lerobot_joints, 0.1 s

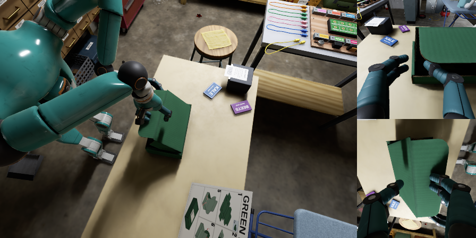R joints 142 41 -101 71 -64 80 53, 598 -31 199, 13 2 -99, -99 -3 -14, 53, tips 0 -36 146, 12 35 147, -12 35 147. L joints 145 50 -126 133 -149 78 43, 554 104 131, 88 2 -47, 0 -100 -3, 31, tips 0 24 146, 12 -24 147, -12 -24 146. Torso joints 386. Base. Camera 738 -274 769, -10 41 -91, 97 24 0
{"right_j1.pos": 141.5, "right_j2.pos": 41.2, "right_j3.pos": -101.2, "right_j4.pos": 71.5, "right_j5.pos": -63.9, "right_j6.pos": 79.7, "right_j7.pos": 53.0, "right_grip.pos": 42, "right_thumb_x.pos": 0.0, "right_thumb_y.pos": -35.6, "right_thumb_z.pos": 145.6, "right_index_x.pos": 11.5, "right_index_y.pos": 34.5, "right_index_z.pos": 146.7, "right_middle_x.pos": -11.5, "right_middle_y.pos": 34.7, "right_middle_z.pos": 146.7, "left_j1.pos": 145.0, "left_j2.pos": 49.7, "left_j3.pos": -126.2, "left_j4.pos": 133.4, "left_j5.pos": -148.7, "left_j6.pos": 77.8, "left_j7.pos": 43.3, "left_grip.pos": 24, "left_thumb_x.pos": 0.0, "left_thumb_y.pos": 23.7, "left_thumb_z.pos": 145.6, "left_index_x.pos": 11.5, "left_index_y.pos": -24.1, "left_index_z.pos": 146.7, "left_middle_x.pos": -11.5, "left_middle_y.pos": -23.9, "left_middle_z.pos": 146.1, "t1.pos": 385.7, "forward.pos": 0.0, "left.pos": 0.0, "turn_left.pos": 0.0}

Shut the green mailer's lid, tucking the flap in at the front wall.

{"right_j1.pos": 141.6, "right_j2.pos": 41.3, "right_j3.pos": -101.2, "right_j4.pos": 71.6, "right_j5.pos": -64.0, "right_j6.pos": 79.6, "right_j7.pos": 53.1, "right_grip.pos": 42, "right_thumb_x.pos": 0.0, "right_thumb_y.pos": -35.0, "right_thumb_z.pos": 145.6, "right_index_x.pos": 11.5, "right_index_y.pos": 34.8, "right_index_z.pos": 147.1, "right_middle_x.pos": -11.5, "right_middle_y.pos": 33.8, "right_middle_z.pos": 147.1, "left_j1.pos": 145.2, "left_j2.pos": 52.1, "left_j3.pos": -125.9, "left_j4.pos": 135.6, "left_j5.pos": -149.0, "left_j6.pos": 78.1, "left_j7.pos": 41.6, "left_grip.pos": 24, "left_thumb_x.pos": 0.0, "left_thumb_y.pos": 23.8, "left_thumb_z.pos": 145.3, "left_index_x.pos": 11.5, "left_index_y.pos": -23.1, "left_index_z.pos": 147.1, "left_middle_x.pos": -11.5, "left_middle_y.pos": -23.9, "left_middle_z.pos": 145.9, "t1.pos": 385.1, "forward.pos": 0.2, "left.pos": 0.0, "turn_left.pos": 0.0}
